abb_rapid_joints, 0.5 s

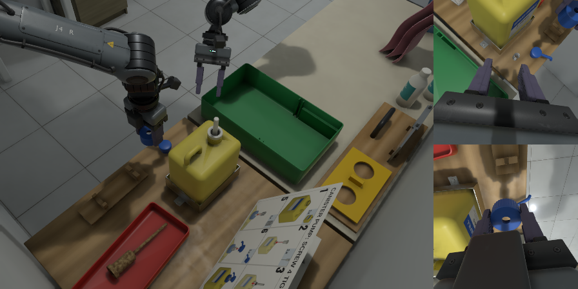R joints 69 48 -109 109 -60 -24 -136, 354 -238 144, 0 1 -100, -98 -21 0, 48. L joints 63 28 -122 114 0 -49 -97, 346 -32 168, 43 -48 -76, -74 -67 0, 45. Torso joints 619. Base. Camera 849 -504 887, -40 42 -82, 65 75 7
T_ROB_R: MoveAbsJ [69.4,47.9,-109.4,108.8,-60.0,-23.7,-135.6], vmax, fine, tool0;
T_ROB_R: g_MoveTo 48.0;
T_ROB_L: MoveAbsJ [62.9,27.6,-122.1,113.5,0.1,-48.9,-97.5], vmax, fine, tool0;
T_ROB_L: g_MoveTo 45.5;
Set_torso [619.2];
Set_base [0.0,0.0,0.0];

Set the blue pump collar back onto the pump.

T_ROB_R: MoveAbsJ [81.6,41.6,-105.7,111.2,-72.3,-13.3,-141.6], vmax, fine, tool0;
T_ROB_R: g_MoveTo 38.0;
T_ROB_L: MoveAbsJ [62.9,27.6,-122.0,113.7,-0.2,-49.0,-97.3], vmax, fine, tool0;
Set_torso [618.2];
Set_base [0.2,-0.1,0.0];
